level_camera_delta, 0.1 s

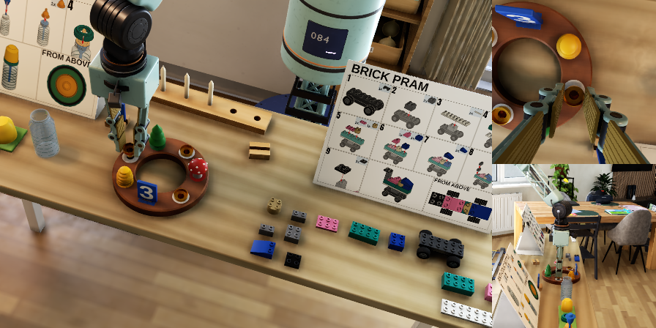R -161 1053 938, 0 100 0, -96 0 28, 30. Camera 1123, 8 76 65, 100 -10 0

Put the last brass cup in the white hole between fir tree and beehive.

R500502500500500500496
